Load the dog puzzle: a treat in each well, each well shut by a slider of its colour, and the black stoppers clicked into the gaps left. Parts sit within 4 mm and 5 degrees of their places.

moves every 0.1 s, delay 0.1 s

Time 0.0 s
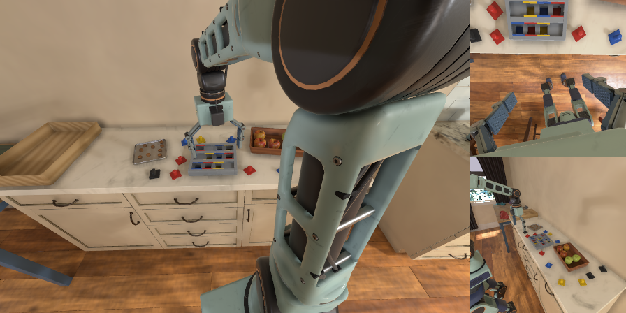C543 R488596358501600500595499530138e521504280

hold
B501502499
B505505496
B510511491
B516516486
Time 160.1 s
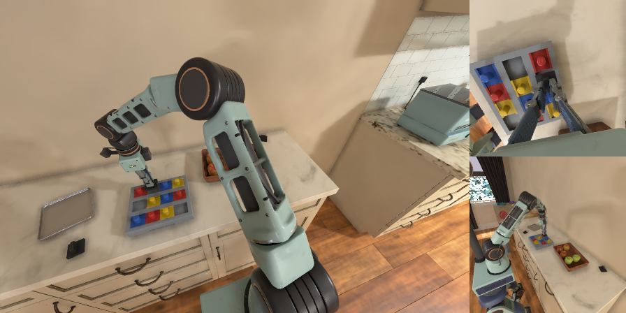C543 R417639361498599510469489595011e491532323

R500511500
R500507499
R501505498
R501504499497500500500
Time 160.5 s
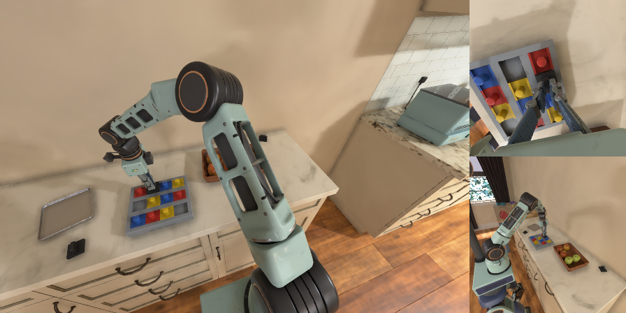C543 R417642361498599511469489595011e491533323

R500505501494500499500
R499506502493500498500
R499506501494500498500
R500503501497500499500
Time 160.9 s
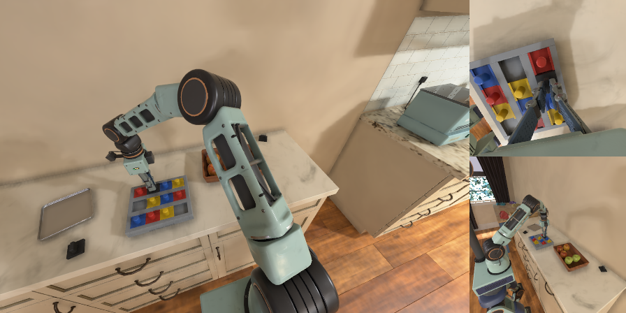C543 R417644361500600503469497595011e490537326

R500501500499500499500
hold
hold
R500504500
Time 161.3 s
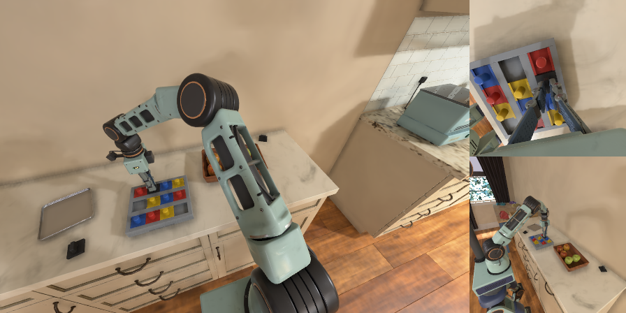C543 R417645361501600501469499595011e489539328

R500508500
R500511500
R500514500
hold
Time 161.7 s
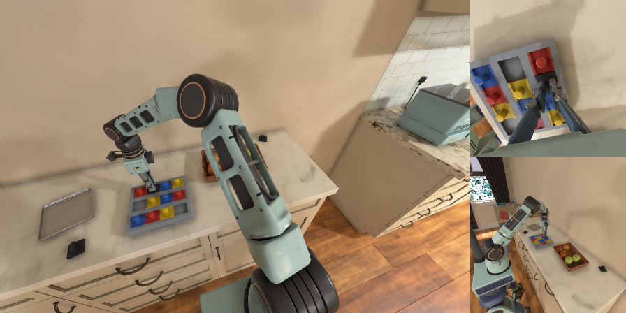C543 R416645362501600501469499595011e488540328

hold
R500508500
R500503500
R500500500
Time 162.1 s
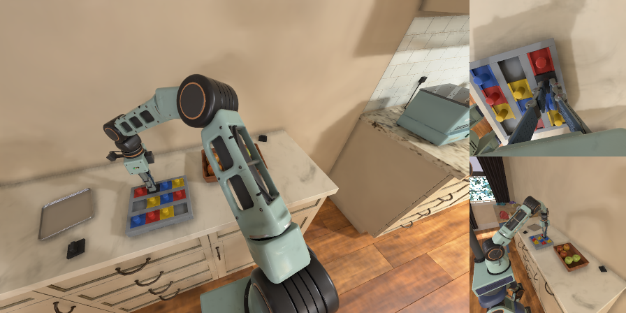C543 R416645362501600501469499595011e489539328

R500497499
hold
hold
R500497500499500500515
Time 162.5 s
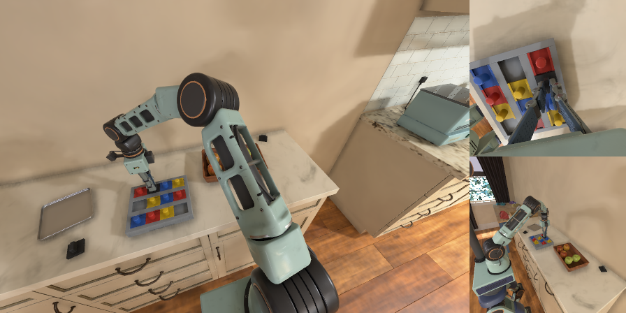C543 R417645361501600501469499595011e489539327

hold
hold
hold
hold
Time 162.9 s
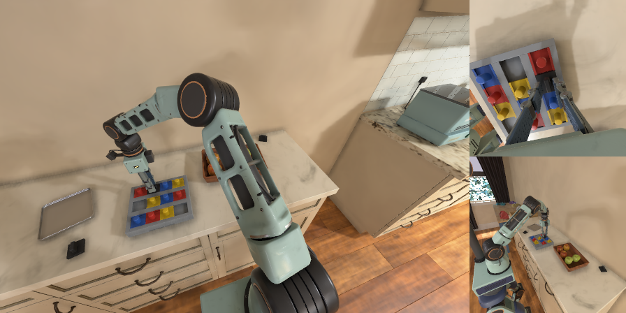C543 R417644361501600500469500595026e489539328

hold
R500494499
R500483499
R493478492500506500504
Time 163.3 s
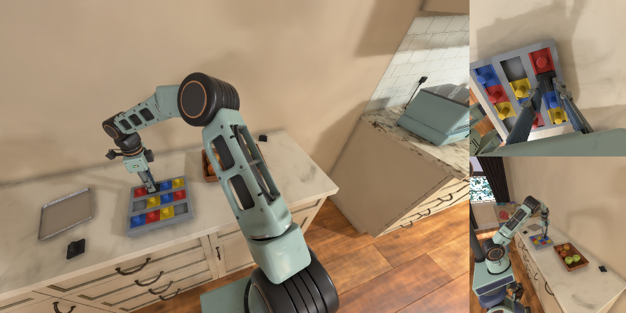C543 R417642361501600500469500595026e489539328

R481483479500515500500
R467492465500525500500
R458497457500532500500
R455499452500535500500
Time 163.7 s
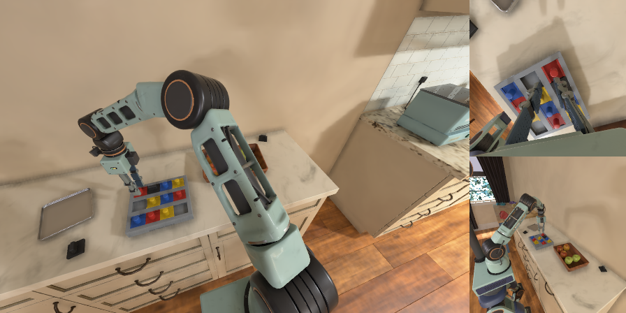C543 R404636348500600500503500600030e481536319

R454499451500536500500
R454499451500536500500
R454500450500536500500
R455501451500536500500e466518472
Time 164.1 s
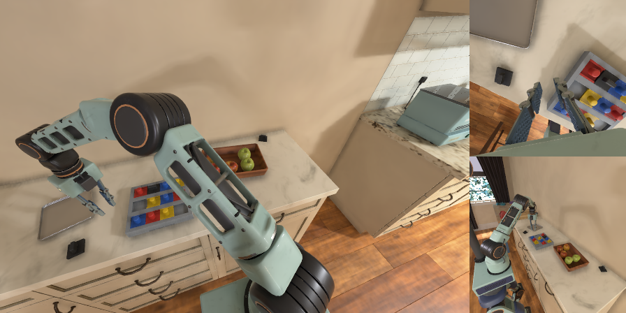C543 R383636327501600500554499584030e465541307

R457500454500534500500e468522473
R464502462500529501500
R474507472501521501500
R485510484501513501500
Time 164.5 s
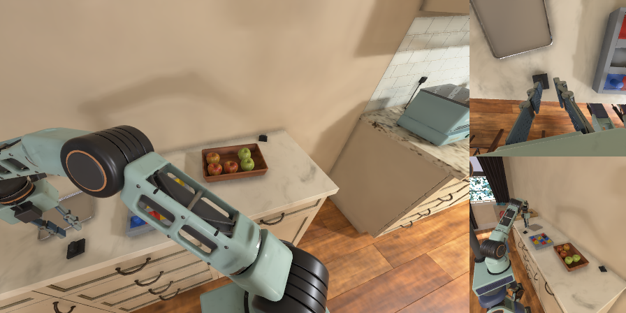C543 R369636311501600501583499556030e454548298

R493510494
R499507499
R500503500499500500500
hold
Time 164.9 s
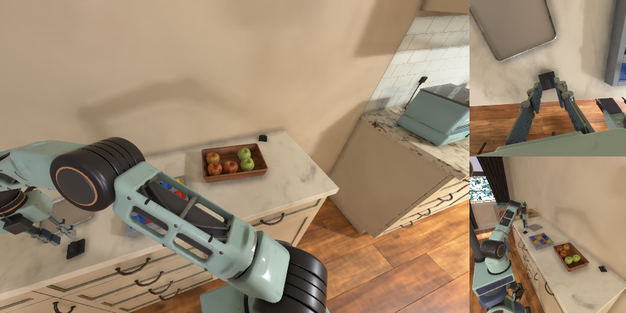C543 R366640308501600501587499549030e451552295

hold
hold
R502509495500500500493
R504519490
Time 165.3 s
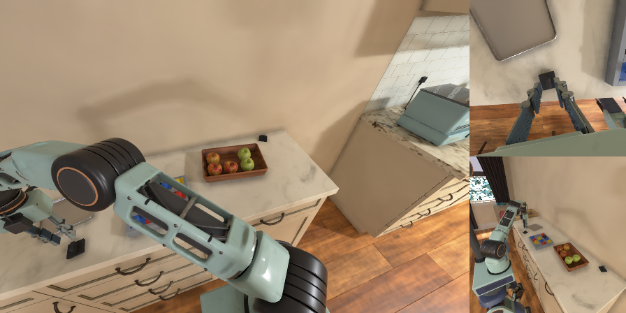C543 R366640308501600501587499549030e450552295

R503524492
R501523497
R501516500
R501508500
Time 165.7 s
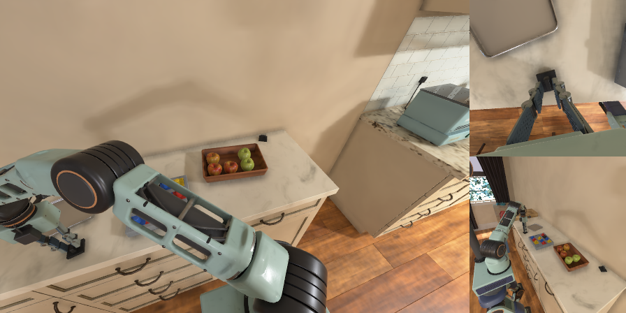C543 R368651305501600500587499549023e450554295

R500502501
R499501501500500501477
hold
hold
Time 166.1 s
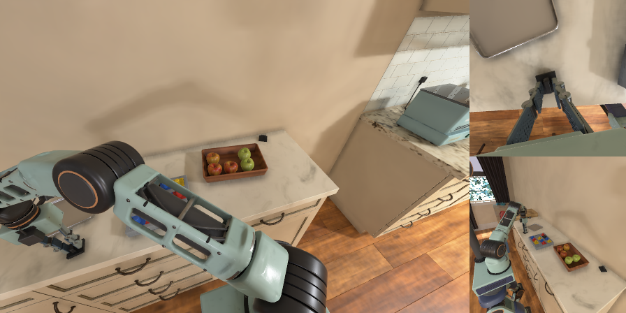C543 R367651306500600501587500549019e450554295

R501500499
hold
R500500500
R500498501500499500500
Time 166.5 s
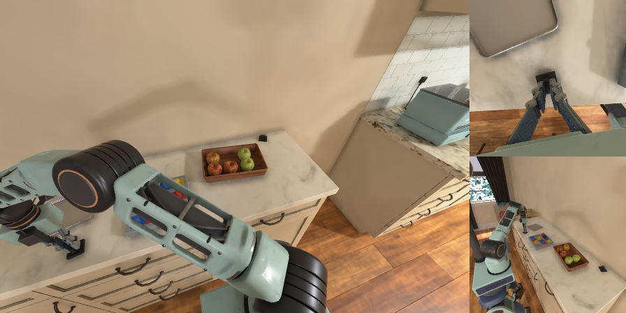C543 R367651305500600501587500549011e450553295

R502489501500498499500
R506479504501495499500
R519475516501483499500
R533476528501470498500
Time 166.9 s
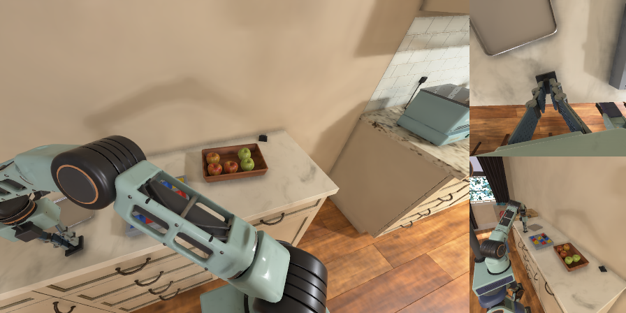C543 R369645307501600501583499555011e451551295

R543476538501461498500
R546477540502457498500
R549481542503455497500e542473524
R549486542504455498500
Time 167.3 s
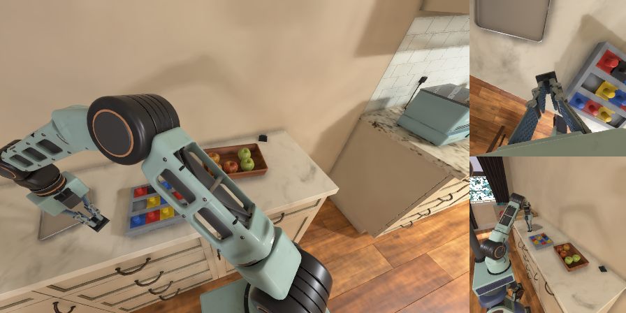C543 R388635323501600505538495592011e466537304

R546492540504457498500
R540496534503462499500
R528504524502473499500
R517510515501484499500
